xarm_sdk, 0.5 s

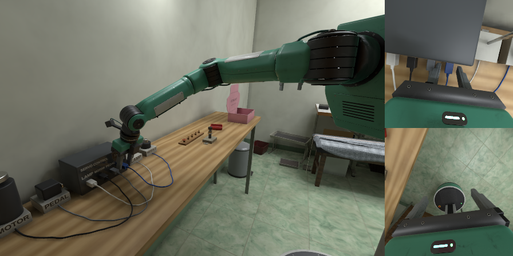R 571 -90 1109, 0 0 -100, 0 -100 0, 110. L 386 803 853, 24 25 -94, 72 -70 0, 40. Base. Camera -331 712 1216, 92 -24 -30, -25 -97 0
right.set_servo_cartesian([571.3, -90.0, 1108.8, 179.9, 0.1, -0.1])
right.set_gripper_position(850)
left.set_servo_cartesian([386.2, 802.6, 853.1, 179.9, -20.2, 45.8])
left.set_gripper_position(308)
base.move(0.0, 0.0, 0.0)

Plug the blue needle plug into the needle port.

right.set_servo_cartesian([571.2, -90.1, 1108.8, 179.9, 0.1, -0.1])
left.set_servo_cartesian([351.6, 766.4, 922.5, 179.9, -20.2, 45.7])
